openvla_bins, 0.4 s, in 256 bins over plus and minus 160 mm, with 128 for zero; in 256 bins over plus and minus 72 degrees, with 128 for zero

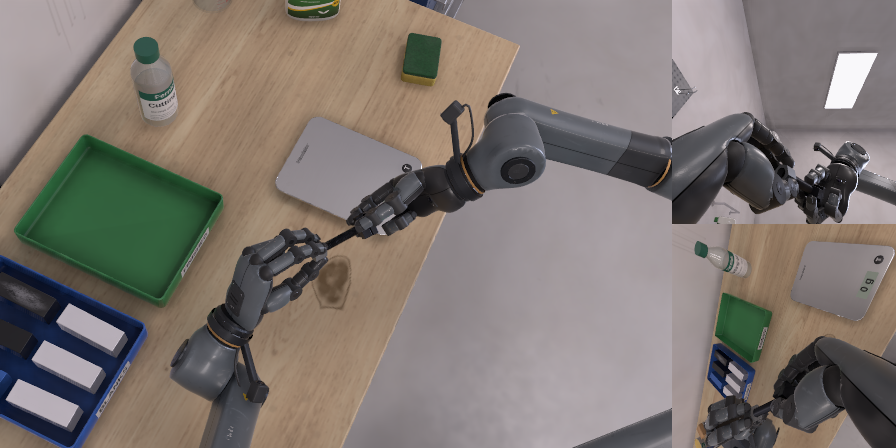R 36 -2 1084, -81 56 -18, -25 -5 97, 7, tips 17 37 123, 25 60 124, 6 60 124, -14 43 57. L -27 40 1062, 84 -47 29, 14 69 71, 12, tips 17 -32 123, 25 -60 124, 6 -61 125, -14 -43 56. Camera 1223, 8 -44 -89

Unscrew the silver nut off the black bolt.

130 130 126 196 90 152 1 128 128 128 128 128 128 128 128 128 128 128 128 128 128 128 56 169 102 0 128 128 128 128 128 128 128 128 128 128 128 128
